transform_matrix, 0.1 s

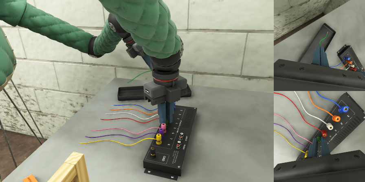R 634 -389 851, 0 -1 -100, 97 22 0, 12. L 685 -127 910, 49 -11 -86, 11 -98 19, 0. Camera 432 -906 1225, 21 87 -45, 96 -26 -6
right matrix: -0.222 0.975 0.005 0.634 0.975 0.222 -0.006 -0.389 -0.007 0.003 -1.000 0.851; gripper: 0.012
left matrix: 0.863 0.105 0.494 0.685 0.183 -0.977 -0.111 -0.127 0.471 0.186 -0.862 0.910; gripper: 0.000

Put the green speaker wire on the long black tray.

right matrix: -0.223 0.975 0.004 0.634 0.975 0.223 -0.001 -0.387 -0.002 0.004 -1.000 0.851; gripper: 0.000
left matrix: 0.863 0.105 0.495 0.685 0.183 -0.977 -0.111 -0.128 0.471 0.186 -0.862 0.910
